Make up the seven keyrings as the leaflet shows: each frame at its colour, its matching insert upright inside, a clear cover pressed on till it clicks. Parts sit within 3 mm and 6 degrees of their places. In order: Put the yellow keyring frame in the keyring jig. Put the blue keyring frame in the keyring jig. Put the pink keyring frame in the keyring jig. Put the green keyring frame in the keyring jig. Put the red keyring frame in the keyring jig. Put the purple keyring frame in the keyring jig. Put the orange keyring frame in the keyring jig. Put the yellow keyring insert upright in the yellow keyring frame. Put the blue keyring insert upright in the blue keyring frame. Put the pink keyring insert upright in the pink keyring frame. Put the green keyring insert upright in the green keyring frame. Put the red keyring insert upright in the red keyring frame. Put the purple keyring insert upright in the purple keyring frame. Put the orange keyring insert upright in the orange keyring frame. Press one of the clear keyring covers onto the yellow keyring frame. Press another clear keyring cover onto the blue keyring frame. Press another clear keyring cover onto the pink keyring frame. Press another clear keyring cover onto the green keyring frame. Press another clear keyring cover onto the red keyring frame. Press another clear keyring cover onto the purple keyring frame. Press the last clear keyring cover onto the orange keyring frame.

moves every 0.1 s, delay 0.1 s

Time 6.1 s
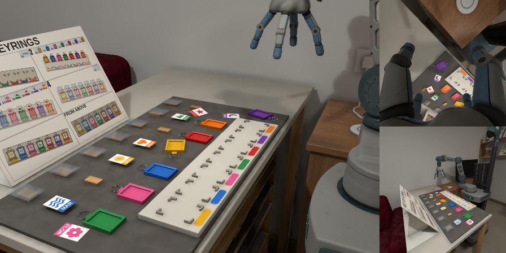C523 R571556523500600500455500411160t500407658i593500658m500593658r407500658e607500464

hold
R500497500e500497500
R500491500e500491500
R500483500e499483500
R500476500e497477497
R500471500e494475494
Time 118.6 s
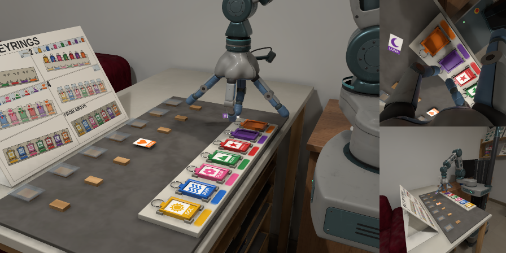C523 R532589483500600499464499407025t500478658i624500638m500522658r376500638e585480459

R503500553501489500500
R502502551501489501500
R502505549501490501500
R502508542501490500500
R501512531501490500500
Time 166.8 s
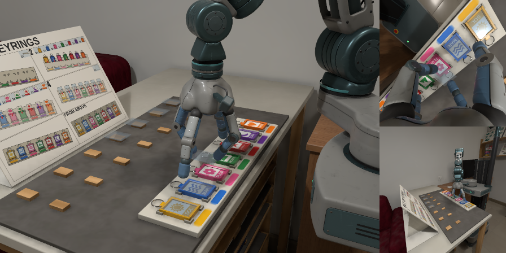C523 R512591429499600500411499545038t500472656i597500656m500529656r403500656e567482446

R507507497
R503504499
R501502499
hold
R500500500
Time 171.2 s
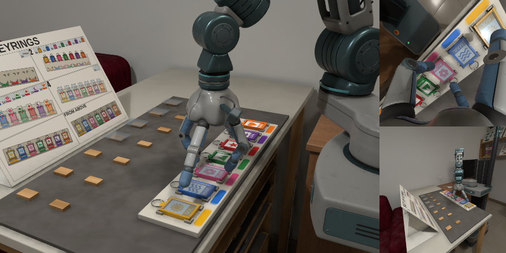C523 R514594428500600500411500545057t500462658i624500638m500538658r376500638e566482445

R467482528
R460492533
R457498536
R456500537501500500500
R457500537e469518511
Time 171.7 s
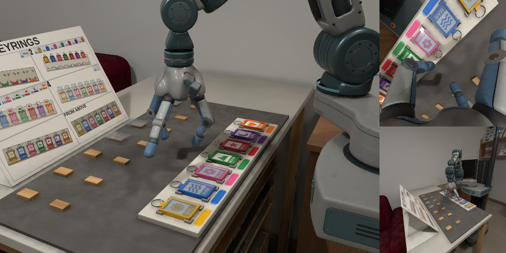C523 R495588444501600499411501545057t500462658i624500638m500538658r376500638e558484449

R457501536e468520512
R457501537
R455501537
R456501536
R458502535
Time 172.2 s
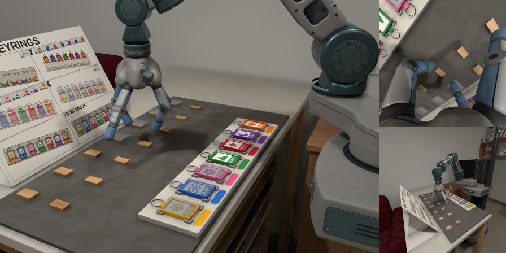C523 R472588464501600500411501545057t500462658i624500638m500538658r376500638e540494456

R463506530
R472511523
R482512515
R489510509
R494507504
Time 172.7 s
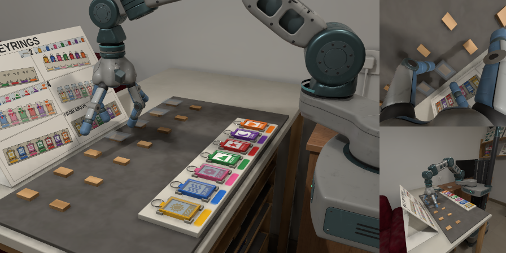C523 R457592477501600500411501545057t500462658i624500638m500538658r376500638e524505461

hold
hold
R500500499
hold
hold
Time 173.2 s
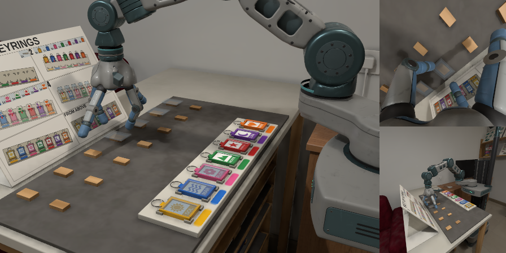C523 R456594477500600500411500545057t500462658i624500638m500538658r376500638e523506461

hold
R500505500
R500511500
R500513500
R500512500
R500510500
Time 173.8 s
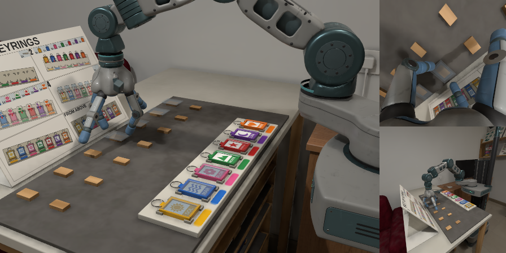C523 R456597477500600500411500545057t500462658i624500638m500538658r376500638e522508461

R499507500
R499503500
hold
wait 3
Rt500506500m500495500
hold
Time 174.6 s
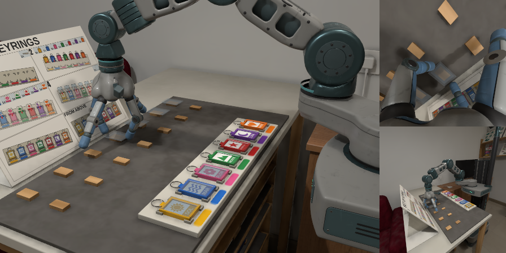C523 R456600477500600500411500545057t500462658i624500638m500538658r376500638e521509461

Rt500506500m500495500
Rt500501500m500498500
Rt500504498i499500501m500495498r501500501
Rt500506498i495500505m500491497r504500503
Ri493500506r506500505
Rt500505499i493500506m500492498r507500506
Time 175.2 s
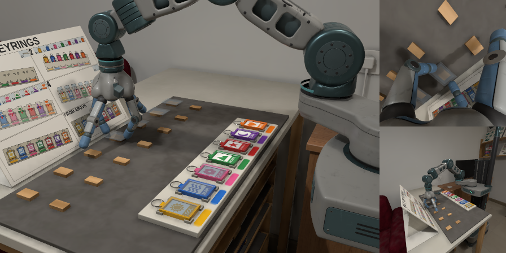C523 R456600477500600500411500545044t500469657i623500639m500532657r377500639e521509461

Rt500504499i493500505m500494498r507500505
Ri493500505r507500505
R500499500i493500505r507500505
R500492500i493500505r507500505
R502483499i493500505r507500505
